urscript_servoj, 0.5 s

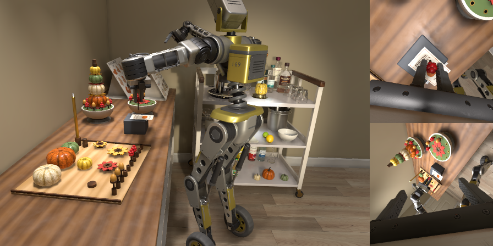R joints 87 26 -57 53 -65 96 -133, 557 -97 395, -12 75 -65, -26 -65 -71, 110. L joints 28 77 -37 127 71 -80 29, 360 315 161, 18 -5 -98, -25 -97 0, 21. Torso joints 438. Base. Camera -742 1089 520, 66 -67 -34, -71 -71 4
servoj([1.5136, 0.4459, -0.9937, 0.9209, -1.1275, 1.6687, -2.3297]) # right
rq_move(0) # right
servoj([0.4861, 1.3511, -0.6468, 2.2131, 1.2360, -1.3981, 0.5124]) # left
rq_move(207) # left
set_torso([0.438])
set_base([0.000, 0.000, 0.0000])

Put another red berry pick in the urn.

servoj([1.5128, 0.4459, -0.9934, 0.9203, -1.1269, 1.6688, -2.3307]) # right
servoj([0.8168, 0.8354, -0.8080, 1.9505, 1.0584, -1.7105, 0.5792]) # left
rq_move(212) # left
set_base([0.000, 0.000, -0.0002])
